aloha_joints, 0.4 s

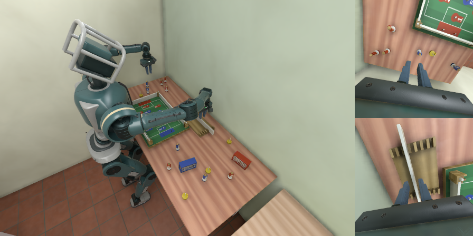R joints 95 19 -116 57 -72 72 -56, 596 -166 86, -1 0 -100, -100 -1 1, 25. L joints 101 68 -96 94 95 -94 -61, 459 394 204, 0 -1 -100, -100 -6 0, 19. Torso joints 389. Base. Camera -17 -766 925, 39 58 -72, 84 -54 1
[1.764, 1.195, -1.668, 1.649, 1.657, -1.639, -1.059, 0.17, 1.655, 0.331, -2.029, 0.998, -1.253, 1.264, -0.979, 0.23, 0.389, 0.000, 0.000, 0.000]

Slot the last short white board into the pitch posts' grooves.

[1.764, 1.194, -1.668, 1.648, 1.657, -1.640, -1.059, 0.18, 1.641, 0.323, -2.031, 0.985, -1.259, 1.251, -0.980, 0.23, 0.389, 0.000, 0.000, 0.000]
